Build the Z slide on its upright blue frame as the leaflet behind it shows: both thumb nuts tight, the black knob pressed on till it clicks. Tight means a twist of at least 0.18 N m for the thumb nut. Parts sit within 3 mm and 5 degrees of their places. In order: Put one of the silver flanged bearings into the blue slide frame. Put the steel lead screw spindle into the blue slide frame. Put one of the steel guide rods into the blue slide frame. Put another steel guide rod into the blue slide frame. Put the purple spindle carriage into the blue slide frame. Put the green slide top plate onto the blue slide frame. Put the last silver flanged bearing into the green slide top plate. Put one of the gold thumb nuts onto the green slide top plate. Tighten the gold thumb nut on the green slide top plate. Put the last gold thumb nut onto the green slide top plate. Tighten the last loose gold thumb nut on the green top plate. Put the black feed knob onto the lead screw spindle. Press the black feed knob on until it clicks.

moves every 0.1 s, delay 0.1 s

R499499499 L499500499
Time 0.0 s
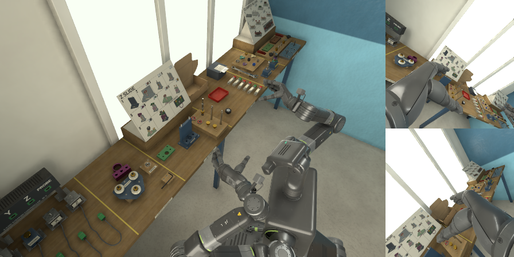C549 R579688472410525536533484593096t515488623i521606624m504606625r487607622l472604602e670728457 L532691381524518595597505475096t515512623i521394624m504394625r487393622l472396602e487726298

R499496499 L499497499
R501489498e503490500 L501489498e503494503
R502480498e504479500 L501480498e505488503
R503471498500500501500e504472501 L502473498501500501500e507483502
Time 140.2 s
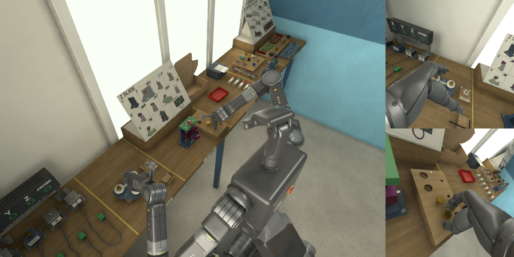C549 R527777497500600500495500600035t515522624i524572625m506573625r490540566l479539560e596695495 L436736390504564576600500495096t515512623i521394624m504394625r487393622l472396602e469751288

Rt500499500
Rt500504500i500496500m500496500
hold
Ri500496500m500496500
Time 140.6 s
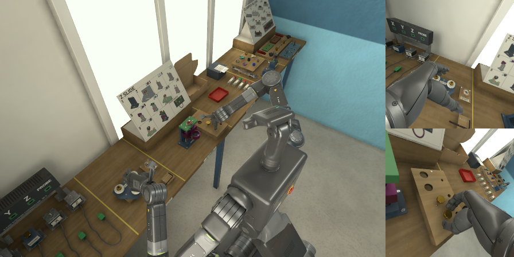C549 R527777497500600500495500600033t515523624i524570625m506571625r490540566l479539560e596695495 L436736390504564577600500495096t515512623i521394624m504394625r487393622l472396602e469751288

Rt500504500i500496500m500496500
Ri500496500m500496500
Rt500503500i500496500m500496500
Rt500503500i500496500m500496500
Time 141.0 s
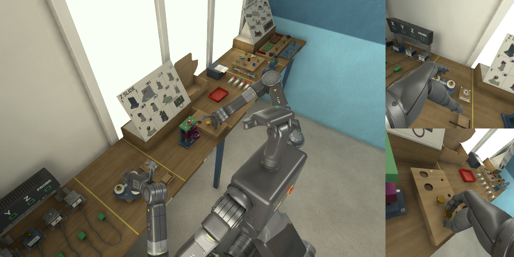C549 R527777497500600500495500600023t515527624i524565625m506566625r490540566l479539560e596696495 L436736390504564576600500495096t515512623i521394624m504394625r487393622l472396602e469751288

Rt500499500i500501500m500496500
Ri500501500m500495500
Rt500504499i500497499m500499499
Rt501512497i499494498m500498498r500500498l500500498
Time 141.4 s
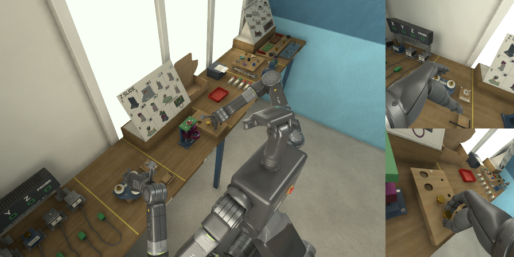C549 R527777497500600500495500600022t515526624i524564625m506562625r490540566l479539560e596695495 L436736390504564577600500495096t515512623i521394624m504394625r487393622l472396602e469751288

Ri499494499r500500497l501500497
R500496500t501509498i499496499
R500491500t501509498i499495499m500496499r500500497l501501497
R497485499501498500500t501511497i499493498m500495498r500500497
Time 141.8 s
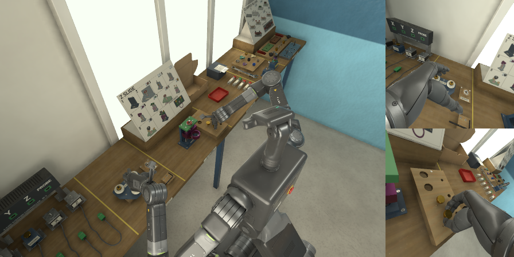C549 R527776497500600500495500600020t515529624i524564625m506563625r490540563l479539557e597695495 L436736390504564576600500495096t515512623i521394624m504394625r487393622l472396602e469751288

R493482499500493500500l500500498
R486477498500488500500t501512497r500500497l500500498
R481472497500483500500l500500498
R477470496500481500500m500495498r500501497l500501498
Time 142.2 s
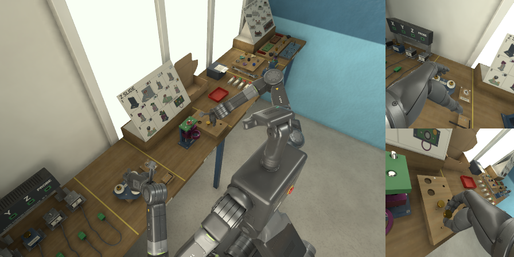C549 R522767496500600500480500598019t515529624i524563625m506563625r490540559l479540554e598691494 L436736390504564577600500495096t515512623i521394624m504394625r487393622l472396602e469751288

R476469496500480501500i499493498l500501498e501485495
R476470496500480501500t501514496i499492498m500494498r500501498
R476469496500479500500t502516496i499491498m500493498r500501499l500501499
R476470496500479500500l500501499
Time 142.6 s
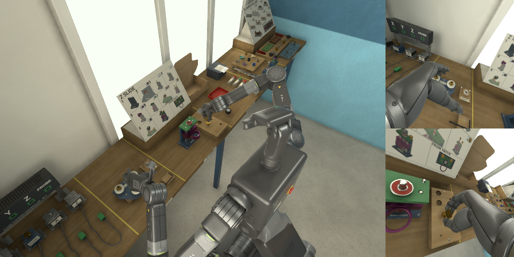C549 R513757494500600500457500590019t515529624i524563625m506563625r490541557l478541552e598687493 L436736390504564577600500495096t515512623i521394624m504394625r487393622l472396602e469751288

R476470496500480500500r499501499
R478473496500480501500i498491497m499493497r499501499
R480476497500480501500
R481480497500480500500
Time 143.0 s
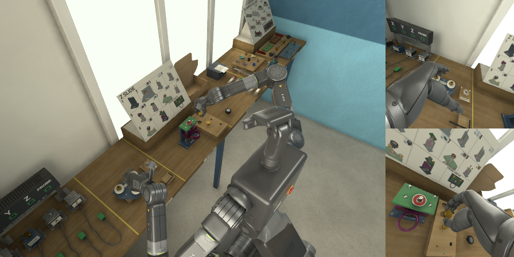C549 R503746492500600500433500574018t515529624i524563626m506563625r490542556l478542551e597684492 L436736390504564577600500495096t515512623i521394624m504394625r487393622l472396602e469751288

R478481496500480500500
R477484496500479500500
R478490496500479501500
R481497497500481501500e490505501
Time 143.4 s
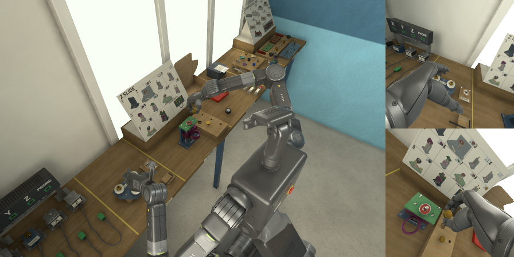C549 R494739491500600500415500553018t515529624i524563626m506563625r490542556l478542551e594683491 L436736390504564577600500495096t515512623i521394624m504394625r487393622l472396602e469751288

R484502498500482501500e491505501
R489506498500487500500e492508502
R495511499500493500500e495507502
R499511499
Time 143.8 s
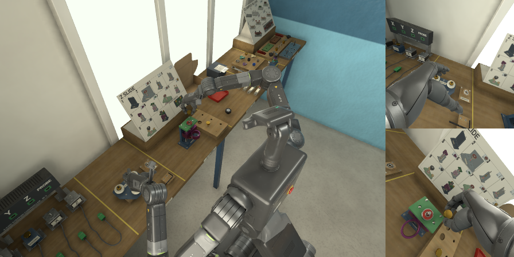C549 R488741490500600500406500533018t515529624i524563626m506563625r490542556l478542551e590686492 L436736390504564576600500495096t515512623i521394624m504394625r487393622l472396602e469751288

hold
hold
hold
hold
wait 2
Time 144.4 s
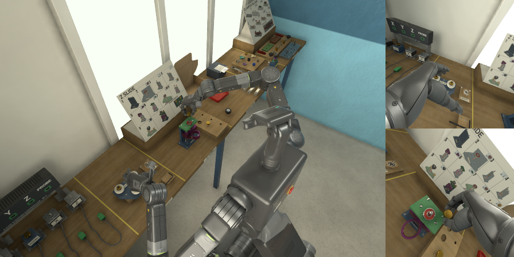C549 R488743490500600500406500533018t515529624i524563626m506563625r490542556l478542551e589687492 L436736390504564577600500495096t515512623i521394624m504394625r487393622l472396602e469751288

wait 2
R502499500
R502501500
R502502500
R502503500
R502504500
R502505500
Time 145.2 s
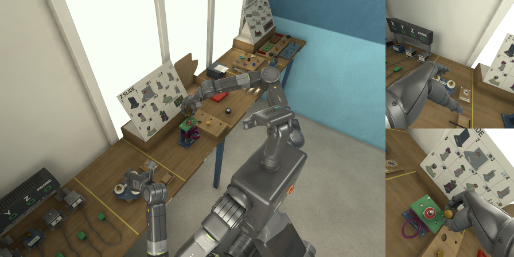C549 R489744490500600500406500533018t515529624i524563626m506563625r490542556l478542551e590687492 L436736390504564577600500495096t515512623i521394624m504394625r487393622l472396602e469751288

R501504500
R501503500
hold
R502499500
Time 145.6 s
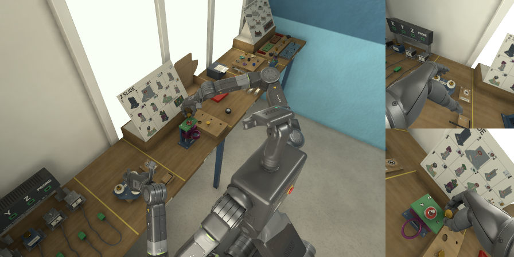C549 R488745490500600500406500533018t515530624i524563626m506563625r490542556l478542551e590688492 L436736390504564577600500495096t515512623i521394624m504394625r487393622l472396602e469751288

hold
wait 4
R502499500500515500500t501516495i498488496m500492497r500501500
R502499500500532500500t501518494m500491496
R502499500500547500500
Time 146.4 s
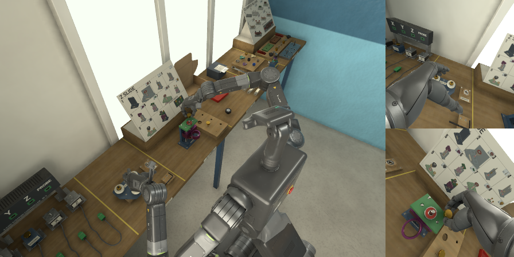C549 R488745490500600500408500538018t515530624i524564626m506563625r490542556l478542551e589687492 L436736390504564576600500495096t515512623i521394624m504394625r487393622l472396602e469751288

R502499500500554500500t502518494i498487495
R502499501501558500500
R502499501501558500500e451488476
R502499501501558500500
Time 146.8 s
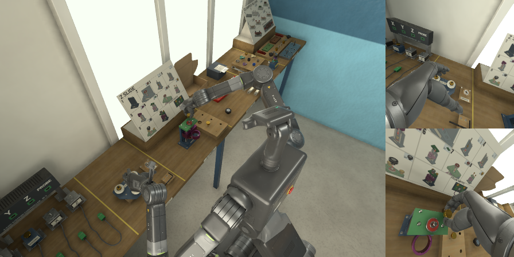C549 R488746489500600500454500589018t515530624i525563625m506563625r490543556l478542551e576681486 L436736390504564577600500495096t515512623i521394624m504394625r487393622l472396602e469751288

R502499501500558500500
R502499501500558500500
R502498501501557500500
R503498501501551499500
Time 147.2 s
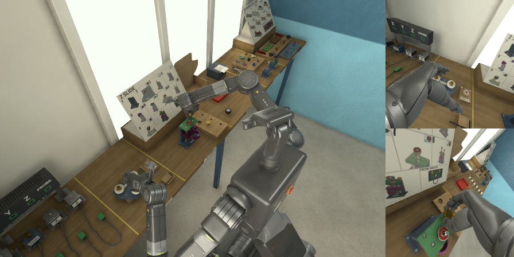C549 R488746490500600500541501591018t514530624i525562625m506562625r490543556l478542551e553683474 L436736390504564576600500495096t515512623i521394624m504394625r487393622l472396602e469751288

R503499500500540499500t502515496i498492498m500494498
R503499501500510500500t501505499i499497499m500498499
R503498501500479500500t500499500i500501500m500501500
R503498501500457500500t500499500i500501500m500501500e528480514
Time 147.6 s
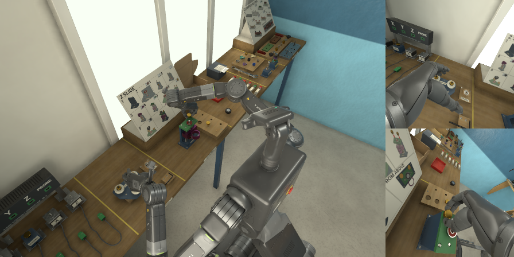C549 R488746490500600500571500570019t515528624i524563625m506563625r490543556l478542551e549685472 L436736390504564576600500495096t515512623i521394624m504394625r487393622l472396602e469751288

R502499501500446500500t499500500i500501500m500502500
R502500500500442501500i500501500
R501499500500440501500
R501498500500441501500
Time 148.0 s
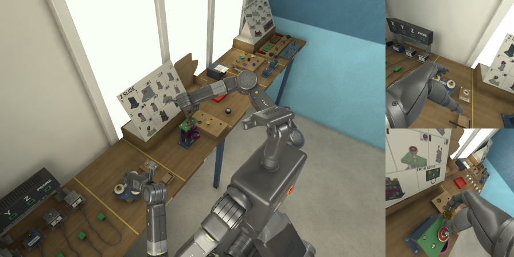C549 R489746490500600500517500599023t515526625i525564625m506564625r490543556l478542551e561680478 L436736390504564577600500495096t515512623i521394624m504394625r487393622l472396602e469751288

R501498499500441500500t500502499
R501499499500440500500e548509521
R501499499500441501500i499500500m501498500r500497510l501497509
R501498499500448502500t500499500m501496500
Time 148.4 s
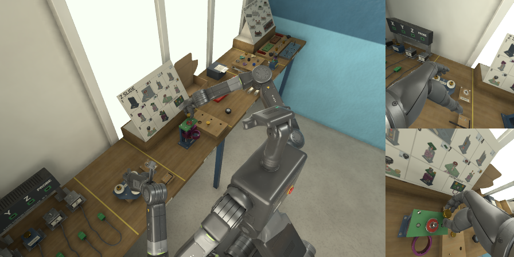C549 R489746490501600500441501581022t515528624i525565625m506565625r490543556l478542551e579681487 L436736390504564577600500495096t515512623i521394624m504394625r487393622l472396602e469751288

R501498500500459502500m500499501
R500498499500488501500t501506499i499495499m500498499r500500501l500500501
R501498498500518501500t502514497i499491498m499495498r500500497l500500498
R500498497500542500500t502520494i498488497m500492496l501500497
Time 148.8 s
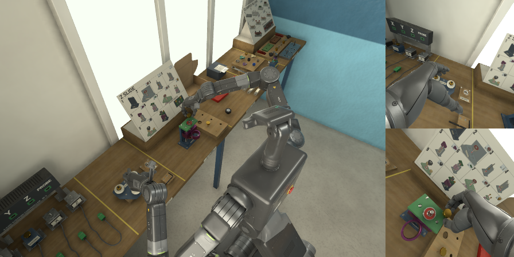C549 R489746490500600500409500542021t515528624i524566626m506563625r490540566l479539560e589687492 L436736391504564576600500495096t515512623i521394624m504394625r487393622l472396602e469751288

R500498498500553500500r500500497e464478482
R500498499501557500500t504518494i498487496m500491496r500500497l501501497
R500498500501558500500
R500498500501558500500t505519494r500500497l500500498
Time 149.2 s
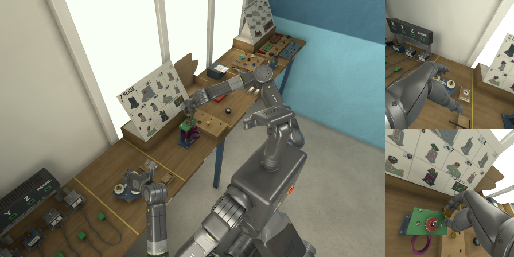C549 R489746490500600499454501589017t513531623i524565625m507562624r490540562l479539556e576680485 L436736390504564576600500495096t515512623i521394624m504394625r487393622l472396602e469751288

R500498500501558500500i498489497m499492497r500501497l500500498
R500498501501558500500
R501498501501557500500t506520494r500501498l500501498
R501498501501552500500
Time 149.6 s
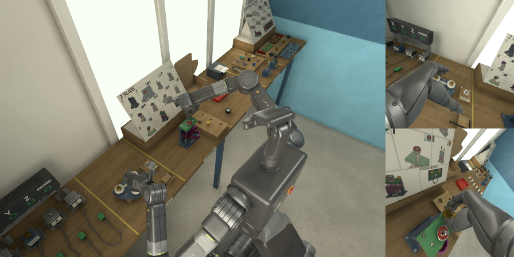C549 R489746489500600500532500595017t512530624i524564625m506561625r490541559l479539554e557681476 L436736390504564577600500495096t515512623i521394624m504394625r487393622l472396602e469751288

R501498502501541500500t505515496i499492498m500494498
R501498502500511500500t501505499i500497499m500498499
R502498502500480500500t500499500i500501500m500501500r500500501l500499501
R502498502500457500500t500499500i500501500m500501500e528480514
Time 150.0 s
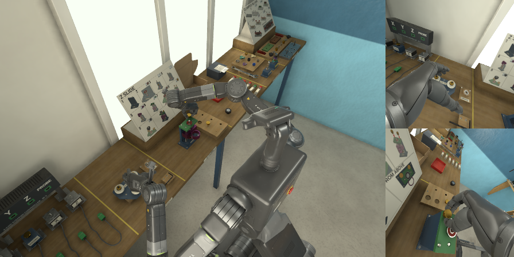C549 R488746489501600500571500571019t512529624i524564626m506562625r490541558l478540552e549685471 L436736390504564577600500495096t515512623i521394624m504394625r487393622l472396602e469751288

R502498502500447501500t500499500i500502500m500502500
R502499501500442500500t500499500i500503500m500503500
R501499500500442500500t500496500i500506500m500507500r500500501l501500501
R501499500500441500500t501489500i500510500m500512500r500500502l500500503
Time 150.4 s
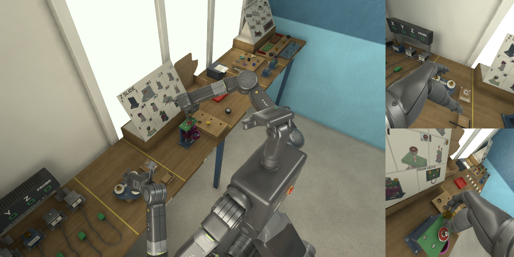C549 R489746490501600500506500600025t513526624i524567626m506564625r490541559l478539553e565679480 L436736390504564577600500495096t515512623i521394624m504394625r487393622l472396602e469751288

R501498500499442501500t502490500i500509500m500511500l500500503
R502498500499442501500r500500502l500500503e549510522
R501499500500443501500t501498500r500500502l500501503
R501499500500448501500r500500502l501500502
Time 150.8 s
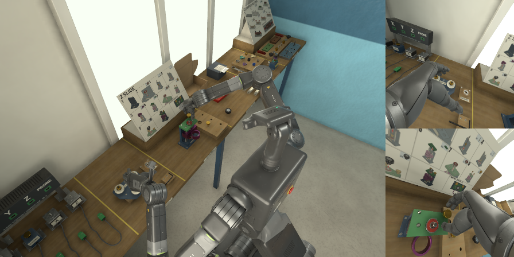C549 R489745490501600500433500574045t514516624i524577626m506576625r490541561l478539557e584682489 L436736390504564577600500495096t515512623i521394624m504394625r487393622l472396602e469751288

R501499500500457501500r500500502l501500502
R501498501500474501500m501501500r500500502
Rr500500502
Rr500500502
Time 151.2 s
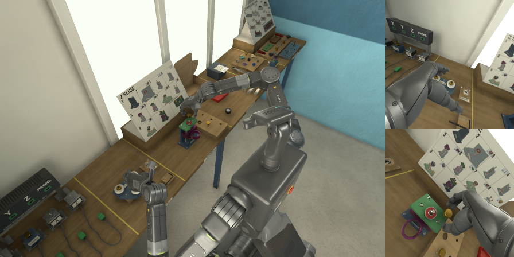C549 R489745490500600501406500534046t514516624i524577626m506577625r490541563l479539559e590687492 L436736390504564577600500495096t515512623i521394624m504394625r487393622l472396602e469751288

Rr500500502
hold
R495500502
R486500505
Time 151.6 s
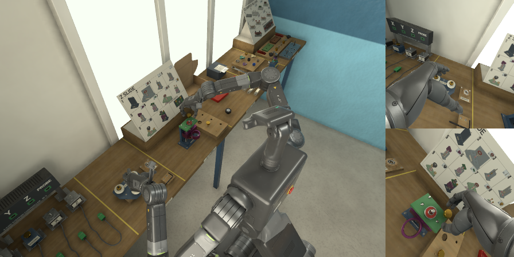C549 R489745490500600501406500533046t515516624i524577626m507578625r490541566l479539559e590688492 L436736390504564577600500495096t515512623i521394624m504394625r487393622l472396602e469751288

R481500504
R484500498
R488499495
R487499497t503509500
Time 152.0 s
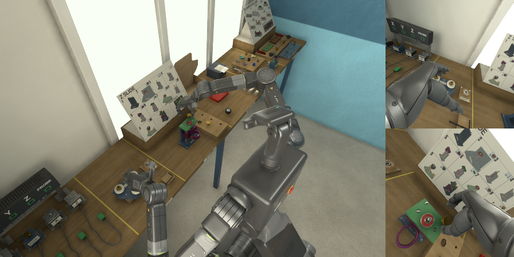C549 R483746490500600500406500533054t512508624i524577626m507578625r490541566l479539559e583688491 L436736390504564576600500495096t515512623i521394624m504394625r487393622l472396602e469751288

R487499503t503512500
R488500509t502516499
R494500514t498518499
R501500517t494516499
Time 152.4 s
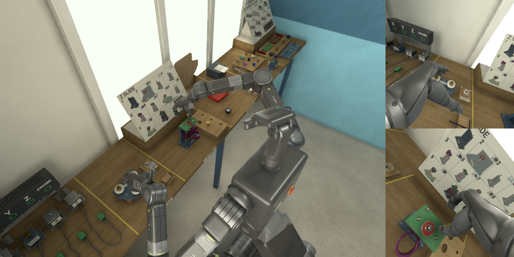C549 R478746490500600500406500533053t521509625i524577626m507578625r490541566l479539559e580689490 L436736390504564577600500495096t515512623i521394624m504394625r487393622l472396602e469751288

R509500515t492508499e508500502
R514501510t492501500e512500503
R515500502500499500500t493496500e512497502
R515500496t495491501e511498502
